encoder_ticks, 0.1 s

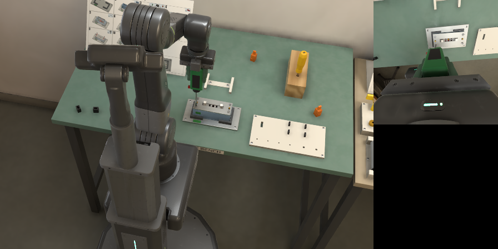R joints 3 6 115 -1 59 -3, 330 -84 220, 0 -1 -100, 0 -100 1, 42. Torso joints 509. Base. Camera -758 -253 1432, 59 11 -80, 20 -98 2
2088,2113,3362,2040,2719,2011,42,509,0,0,2048

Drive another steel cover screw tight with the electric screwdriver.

2087,2110,3362,2040,2721,1991,32,509,0,0,2048
